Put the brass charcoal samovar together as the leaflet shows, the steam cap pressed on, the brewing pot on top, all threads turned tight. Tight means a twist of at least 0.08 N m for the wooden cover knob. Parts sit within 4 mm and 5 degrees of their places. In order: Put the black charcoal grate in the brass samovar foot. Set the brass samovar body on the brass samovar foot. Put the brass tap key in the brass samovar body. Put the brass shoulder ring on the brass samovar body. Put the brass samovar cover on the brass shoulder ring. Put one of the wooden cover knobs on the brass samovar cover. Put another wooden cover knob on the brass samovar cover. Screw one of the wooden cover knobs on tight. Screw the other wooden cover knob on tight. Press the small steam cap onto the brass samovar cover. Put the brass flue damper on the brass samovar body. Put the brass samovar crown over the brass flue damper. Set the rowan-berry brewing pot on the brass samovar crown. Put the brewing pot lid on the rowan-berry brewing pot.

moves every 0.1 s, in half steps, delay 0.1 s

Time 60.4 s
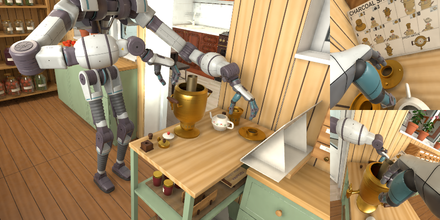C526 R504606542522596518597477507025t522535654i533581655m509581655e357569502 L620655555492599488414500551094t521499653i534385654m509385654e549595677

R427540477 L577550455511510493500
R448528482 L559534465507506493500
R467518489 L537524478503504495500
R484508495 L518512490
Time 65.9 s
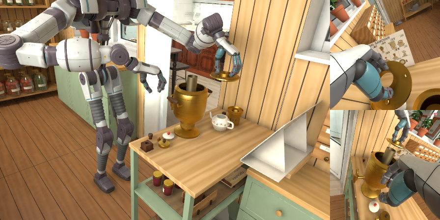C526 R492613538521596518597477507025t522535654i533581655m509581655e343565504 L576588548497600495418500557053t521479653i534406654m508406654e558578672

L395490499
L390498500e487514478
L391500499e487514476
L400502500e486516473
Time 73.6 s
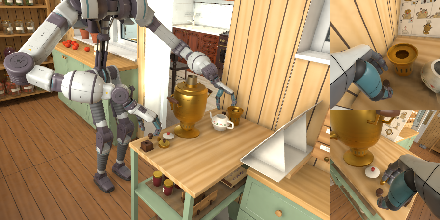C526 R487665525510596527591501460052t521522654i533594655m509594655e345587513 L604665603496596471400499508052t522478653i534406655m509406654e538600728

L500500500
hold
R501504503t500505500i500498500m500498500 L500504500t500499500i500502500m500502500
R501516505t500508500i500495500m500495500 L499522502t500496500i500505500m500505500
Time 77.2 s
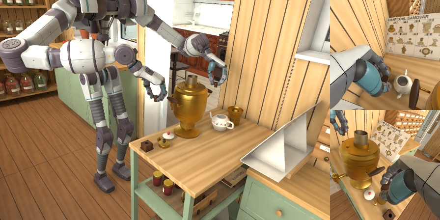C526 R497613524508595529595501470016t522541654i533577655m509578655e353569503 L577612581496596472401500514017t522463653i534427654m509426654e548593711

R581450540500494500500 L436442444499504502500e512506427
R584450539500494500500 L430446441499504502500e508506418
R584450542498494499500 L427456439502504501500e505508412
R583452541498494499500 L425462435502504501500e500508408
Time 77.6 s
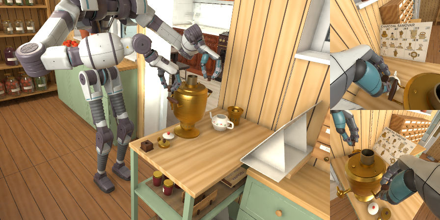C526 R514603532507595529597501474016t522541654i533577655m509578655e374572501 L563601569495596472401500517017t522463653i534427654m509426654e550595695

R576462537 L430472438500504500500e497506414
R565474532500496500500 L437482445500504500500e493506428
R539498521 L462504467
R515514509 L485516486
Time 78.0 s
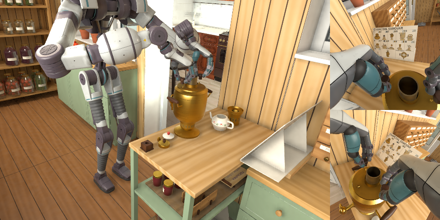C526 R527598538505596529597502477016t522541654i533577655m509578655e390572501 L551598558495596472402500519017t522463653i534427654m509426654e548596680

R501516503t500510497i499494498 L497518501
hold
Lt500490498i499504499
hold
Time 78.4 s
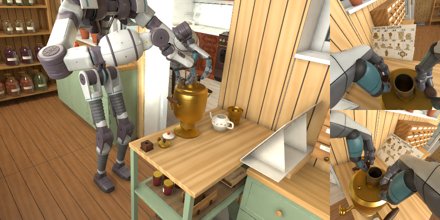C526 R527599539506596529597501477016t522540654i533577654m509578655e390573502 L550600559494596472402500519017t522463653i534427654m509426654e548597681

hold
hold
R500506500497500498500 L504504500501500498500
R499514502494500499500 L507508500504500498500
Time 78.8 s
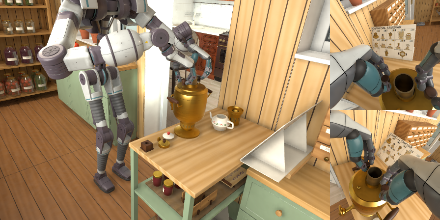C526 R528600539506596528597501477016t521540654i533577654m509578655e390573502 L551600558495596472402500519017t522463653i534426654m509426654e548597681

R499520502 L505514499504500498500
R500518500 L501516498
R500514500 L500514500
R499508502 L500508500
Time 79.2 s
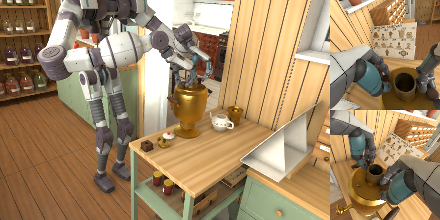C526 R527603539506596526597500477016t521540654i533577654m509577655e389575502 L551603558496596474402501519017t522463653i534426654m509426654e547598681

L500506500
L500506500
R500506500
hold
R500506500502502501500 L500506500497504501500t499489497i499506498
R500504496518516497500 L501504503484518507500t499487496i499507498m500506498
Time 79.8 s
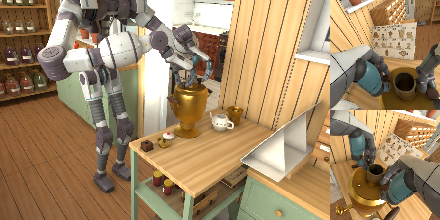C526 R527603539507596527597500477016t521541653i533577654m508577654e389575502 L551603558495596473402501520016t522463653i534426654m509426654e547598682

R498502492532534494500e465522507 L501502505471536513500
R496500495526550492500t501512497 L504500505475550510500t500486496m500507498
R497500501509558496500t501513496m500495498 L503498502488558504500i498508497m500508497e517470576
R498500503501562498500t501514496i499494498 L505498499496562502500
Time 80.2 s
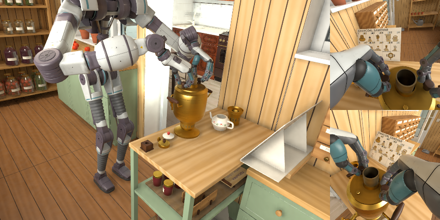C526 R527603538521591536585501448016t521540654i533576654m508577654e384580504 L551603559479591465413500550016t521462653i534426655m509426654e548596698

R498502503500564500500 L505500496498564503500
R497502505500564500500m500494498 L505500496496564502500
R498500508500564500500t501514496 L504500498496564502500t501484496
R498502508500564500500t501515496i499493498e560534528 L505500496499564502500
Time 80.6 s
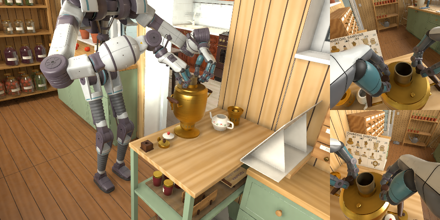C526 R527603539535591523554501416016t521540653i533576654m508577654e390588509 L551603559465591478444499583016t521462653i533426654m509426654e553589703

R499502506499564502500e571528529 L505500496499562502500i499508497
R500502504499556502500 L503500495498556503500
R501500503499546502500 L502500497498546503500
R501502503499528502500 L501498498499528502500t500486496m499507498
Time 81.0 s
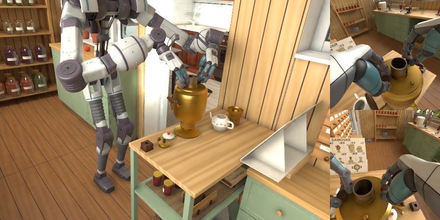C526 R527603539541591508517501401016t521540654i534576654m509577654e403593515 L552603559458591493481499598016t522462653i534426654m509426654e555585696

R499502502499512502500t501513496i499494498
Li498507498m499506498
Rm500495498 Lt500487496
hold
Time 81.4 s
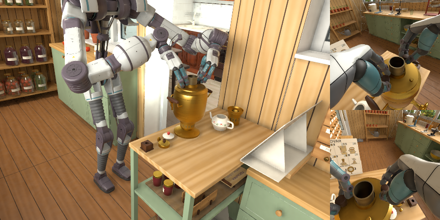C526 R527603539541591506512501401016t521540653i534576654m509577654e405594516 L552603559458591494486500599016t521462653i534426655m509426654e556585695

R501500498499500497500t501510498i499495499m500496499 Lt500490497i499506498m500505498
R498500499501504491500t500503500i500498500m500499500 L502500501501502503500t500497499i500502499m500502499
R496502500502506482500t500499500i500501500m500501500 L502498501500506504500t501500500i500499500m500499500
R496502500501506487500 L500498500500506504500t500501500
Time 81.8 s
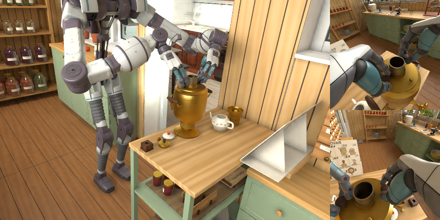C526 R527603539547588505510500400018t521539654i534577655m509578654e403596517 L552603559457590495487500599018t522464653i534425655m509426654e556585695

R498502499501502494500m500501500 Li500499500m500499500
R501500498501484498500t500500499i500501500m500501500e476488485 L500500500500482500500t500501500i500499500m500499500
R500500496500464500500t500498500i500503500m500503500 L500502504500458500500t500502500i500497500m500497500
R499498495500448500500t500495500i500505500m500505500 L496502507500440500500t500504500i500496500m500495500
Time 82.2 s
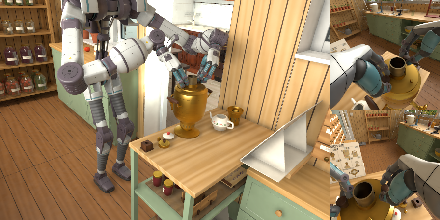C526 R528604539547587510520500402021t521537653i534579655m509580654e397595514 L552603559457590490475499597022t522465653i534423655m509424654e555586698

R499498495501438498500i500503500e424460463 L493500507500430500500m500496500
R500498493501434498500i500501500m500501500 L491500506501424498500t500501500i500496500m500496500
R501498491501432498500 L493502503501424498500t500498500
R504500490503432499500 L493502500498424499500
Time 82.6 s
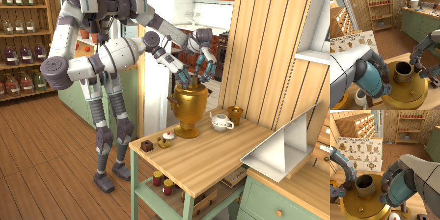C526 R527604539537588530561501421029t521533654i534582655m509583654e384586507 L551603559468590470430498571029t521468653i534419655m509419654e552589704

R505498491503432499500 L493502500498424499500
R507496493504432498500t500501500 L492502502501422498500
R507496493502434497500 L492502502503424499500
R505498491502442497500 L491500499502432497500
